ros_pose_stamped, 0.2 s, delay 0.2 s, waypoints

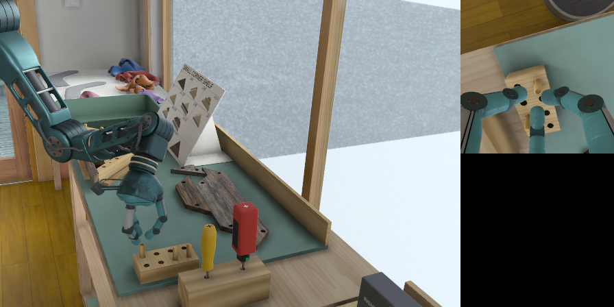R 334 -384 109, 0 0 -100, 71 70 0, 18, tips 0 -23 151, 13 7 150, -13 7 150. Base. Camera 99 -1331 725, 39 83 -39, 91 -41 4
pose: {position: {x: 0.3340, y: -0.3842, z: 0.1093}, orientation: {x: 0.386, y: 0.922, z: -0.001, w: 0.001}}
gripper: {position: 0.0180}
thumb: {thumb_x: 0.0000, thumb_y: -0.0227, thumb_z: 0.1511}
index: {index_x: 0.0127, index_y: 0.0073, index_z: 0.1503}
middle: {middle_x: -0.0126, middle_y: 0.0073, middle_z: 0.1502}
base: {forward: 0.0000, left: 0.0000, turn_left: 0.000}

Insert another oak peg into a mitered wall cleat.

pose: {position: {x: 0.3346, y: -0.3843, z: 0.0894}, orientation: {x: 0.386, y: 0.922, z: -0.001, w: 0.001}}
gripper: {position: 0.0195}
thumb: {thumb_x: 0.0000, thumb_y: -0.0196, thumb_z: 0.1526}
index: {index_x: 0.0172, index_y: 0.0096, index_z: 0.1529}
middle: {middle_x: -0.0170, middle_y: 0.0095, middle_z: 0.1528}
base: {forward: 0.0000, left: 0.0000, turn_left: 0.001}
